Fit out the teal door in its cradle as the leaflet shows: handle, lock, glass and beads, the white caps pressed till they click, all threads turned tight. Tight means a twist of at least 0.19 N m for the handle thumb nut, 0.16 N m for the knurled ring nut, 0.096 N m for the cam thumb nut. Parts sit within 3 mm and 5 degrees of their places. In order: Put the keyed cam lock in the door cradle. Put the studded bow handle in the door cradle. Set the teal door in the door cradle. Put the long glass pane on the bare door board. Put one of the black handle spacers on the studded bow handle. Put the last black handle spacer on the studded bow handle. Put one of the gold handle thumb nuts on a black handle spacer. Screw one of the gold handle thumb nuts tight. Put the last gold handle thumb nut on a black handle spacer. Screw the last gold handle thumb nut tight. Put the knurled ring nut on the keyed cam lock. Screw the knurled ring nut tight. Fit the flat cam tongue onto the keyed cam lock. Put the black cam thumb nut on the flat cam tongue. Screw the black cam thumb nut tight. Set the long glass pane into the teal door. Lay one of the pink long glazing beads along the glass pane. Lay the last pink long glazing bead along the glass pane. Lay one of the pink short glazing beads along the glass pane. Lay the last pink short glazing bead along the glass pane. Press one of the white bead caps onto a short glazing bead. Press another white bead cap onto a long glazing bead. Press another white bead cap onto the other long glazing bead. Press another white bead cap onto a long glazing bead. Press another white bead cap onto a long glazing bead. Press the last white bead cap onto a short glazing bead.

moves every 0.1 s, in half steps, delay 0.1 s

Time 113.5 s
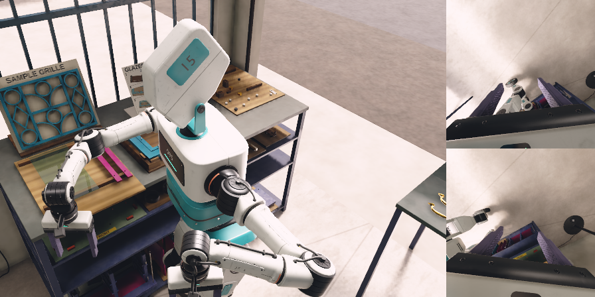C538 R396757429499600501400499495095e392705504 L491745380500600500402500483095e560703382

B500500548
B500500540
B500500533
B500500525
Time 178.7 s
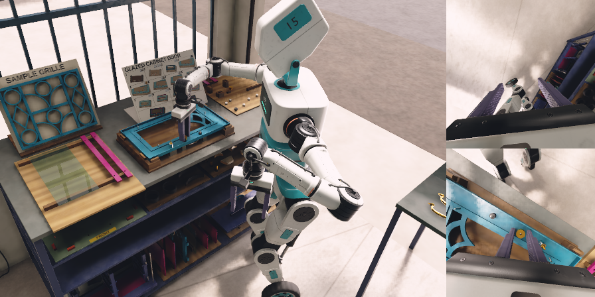C538 R462768603500600500464500407032e494710670 L528745469500600500403500526095e593703443

R500500500500390500500
R500500500500390500487
R500500500500390498500
R500500500500398498500
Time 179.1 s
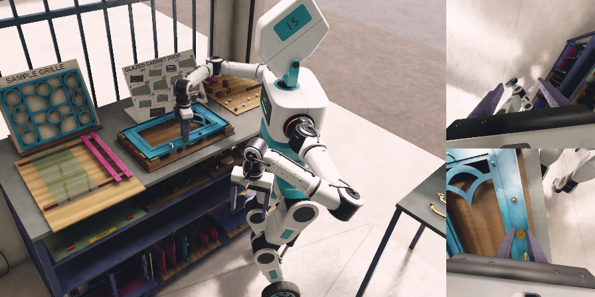C538 R462768603500600500545501411032e494709670 L528745469500600500403500526095e593703443

R500500500500436500500
R500500500500484500500e500494502
R500500500500542500500
R498500500500588500500
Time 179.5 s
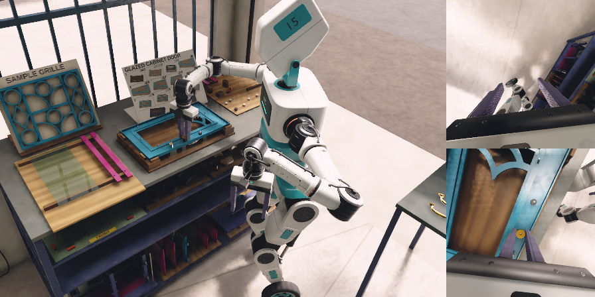C538 R462768603500600500581500441024e494708670 L528745469500600500403500526095e593703443

R500500500500608500494
R500500500500610502500e500500500
R500500500500610502500
R500500500500610500500
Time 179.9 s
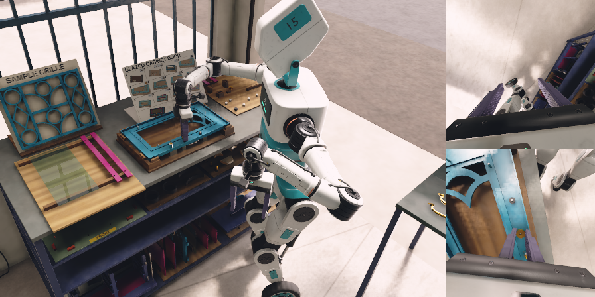C538 R462768603500600500520500402024e494709670 L528745469500600500403500526095e593703443

R500500500500610500500
R500500500500610500500
R500500500500610500500e500500500
R500500500500610500500
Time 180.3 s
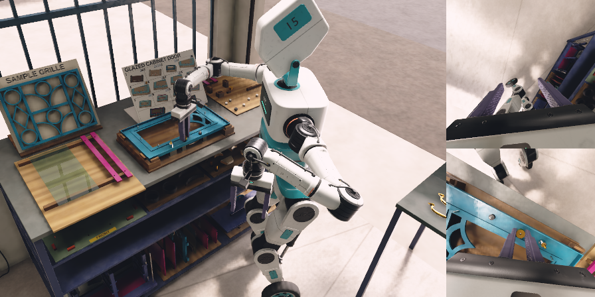C538 R462768603500600500441500419024e494710670 L528745469500600500403500526095e593703443

R500500500500610500500
R500500500500610500500
R500500500500610500500
R500500500500612500500e500502500
